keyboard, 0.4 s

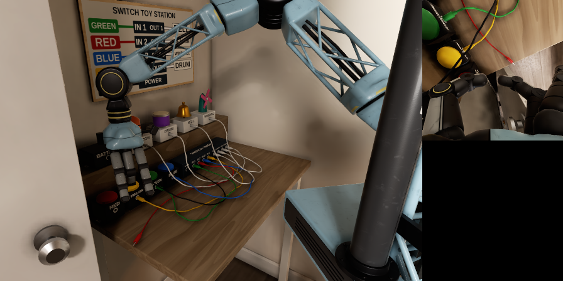R -236 385 687, 4 99 -9, 45 -10 -89, 19, tips 0 -23 158, 30 124 157, 0 20 160, -30 125 157. Base. Camera 528, 0 35 94, 100 0 0

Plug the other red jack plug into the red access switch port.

> d11 f29 s27 i1 q16
